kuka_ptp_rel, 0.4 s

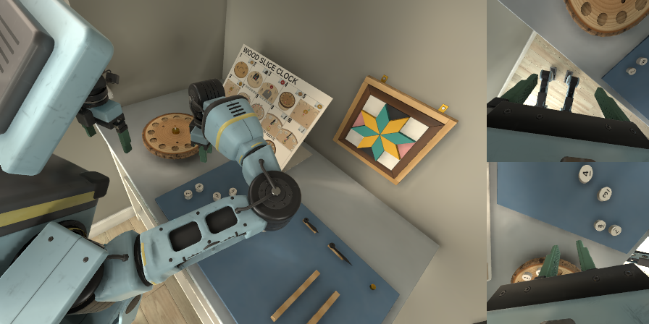R joints 142 47 -89 105 -78 98 -39, 517 -227 88, 1 0 -100, -99 -15 -1, 33. L joints 148 10 -76 107 -66 100 -78, 370 -17 161, 0 0 -100, 0 -100 0, 110. Torso joints 225. Base. Camera 62 -487 624, 66 20 -73, 41 -91 12

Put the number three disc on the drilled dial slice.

R: PTP_REL {A1 -1.11, A2 13.44, A3 2.50, A4 12.00, A5 0.46, A6 1.56, A7 -32.06}
L: PTP_REL {A1 -0.08, A2 0.02, A3 -0.05, A4 0.02, A5 -0.06, A6 -0.04, A7 -0.03}
